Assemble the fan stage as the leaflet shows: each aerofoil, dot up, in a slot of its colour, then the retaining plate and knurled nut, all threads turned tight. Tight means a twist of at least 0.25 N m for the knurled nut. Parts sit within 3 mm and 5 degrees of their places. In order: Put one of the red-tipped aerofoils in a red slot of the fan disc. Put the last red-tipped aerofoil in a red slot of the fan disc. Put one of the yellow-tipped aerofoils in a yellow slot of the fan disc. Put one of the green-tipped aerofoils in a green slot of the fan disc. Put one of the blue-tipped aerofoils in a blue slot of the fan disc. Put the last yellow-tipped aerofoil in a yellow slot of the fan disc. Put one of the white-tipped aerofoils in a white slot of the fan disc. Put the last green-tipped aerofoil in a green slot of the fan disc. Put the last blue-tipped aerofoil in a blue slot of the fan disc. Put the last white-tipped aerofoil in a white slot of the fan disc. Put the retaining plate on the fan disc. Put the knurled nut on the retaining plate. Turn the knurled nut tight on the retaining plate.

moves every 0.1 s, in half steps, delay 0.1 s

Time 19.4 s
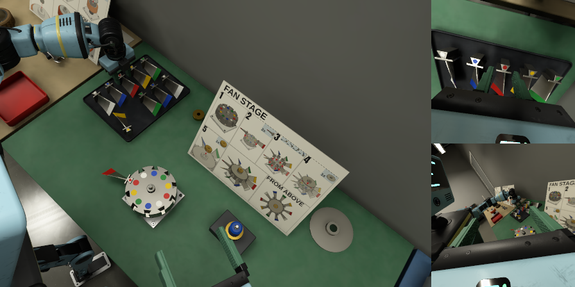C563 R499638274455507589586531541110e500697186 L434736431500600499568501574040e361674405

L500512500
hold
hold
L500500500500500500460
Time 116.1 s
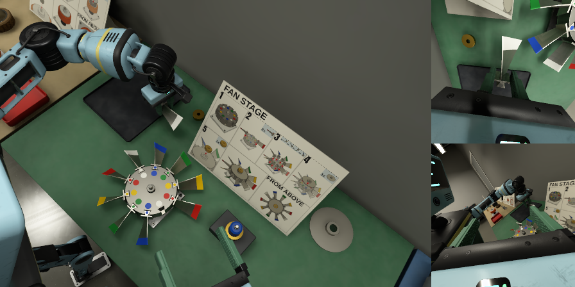C563 R499638274455507589586531541110e499697186 L477707377500600501424500435031e403662397

L508500396498508501500
L507500394500508500500
L508500393500508500500
L509500395500508500500
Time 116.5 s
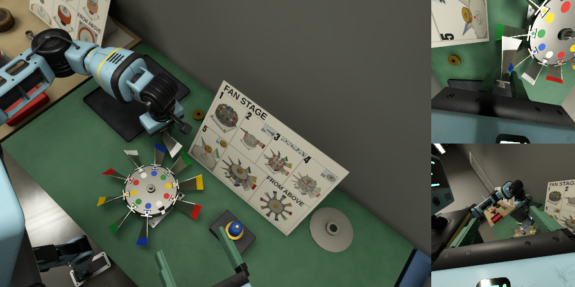C563 R499638274455507589586531541110e499697186 L478707354500600501420500440031e412662392

L508500396498506501500
L508500396498506501500
L508498396500506500500e552494455
L508498396499506498500e552492451
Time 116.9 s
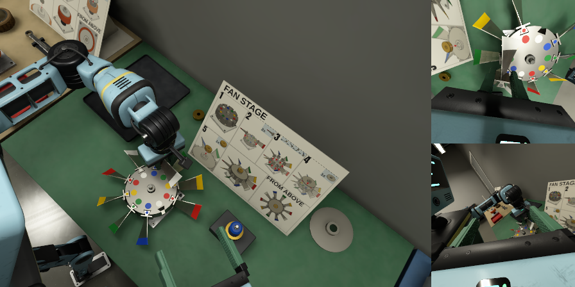C563 R499638274455507589586531541110e499697186 L480707332499600501417500444031e423662383

L508502396499506498500
L507508399500506500500
L507520410500506500500
L505532426
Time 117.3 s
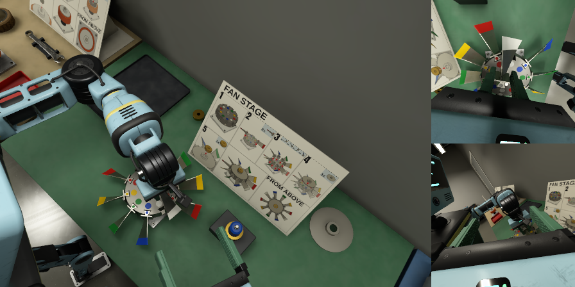C563 R499638274455507589586531541110e499697186 L481709310499600501415500448031e434663371

L503534453
L502528477
L500518493
L499508498500502500500
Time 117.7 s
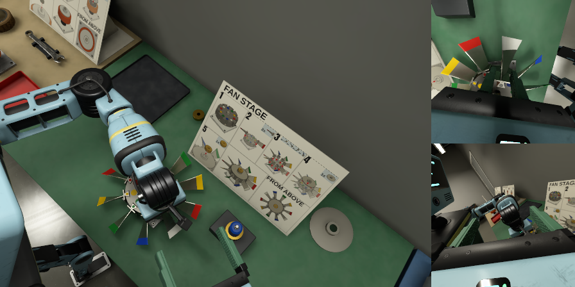C563 R499638274455507589586531541110e499697186 L481715304500600501415500448031e436666366

hold
hold
hold
L501504502
L501506502
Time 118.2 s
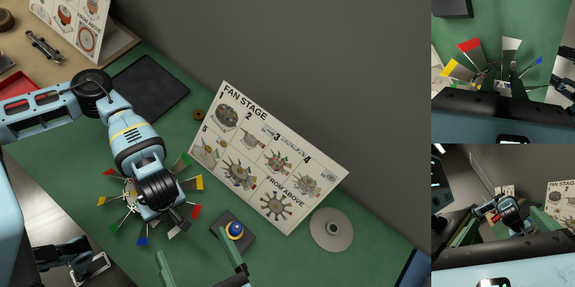C563 R499638274455507589586531541110e499697186 L481716304500600501414500449031e436666366

L500508500
L500506500
L500506500
L500506500
